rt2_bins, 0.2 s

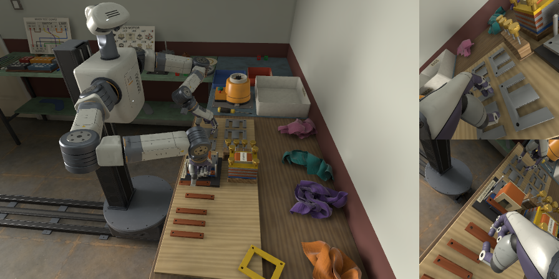R 461 -401 108, -2 -37 -93, -3 93 -37, 6, tips 21 32 106, 19 62 108, 6 45 63, -10 43 55, -22 42 51. L 455 2 60, 3 0 -100, -100 -8 -3, 42, tips 15 -19 124, 24 -75 125, 6 -76 125, -10 -40 66, -21 -39 59. Base. Camera 590 -1033 807, -9 79 -61, 99 10 -2

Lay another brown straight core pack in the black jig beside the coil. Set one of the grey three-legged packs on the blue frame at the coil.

0 130 168 142 109 129 130 255 127 128 128 128 128 128 128 128 128 128 128 128 128 128 128 126 150 127 128 126 126 144 128 128 128 128 128 128 128 128 128 128 128 128 128 128 128 128 128 128
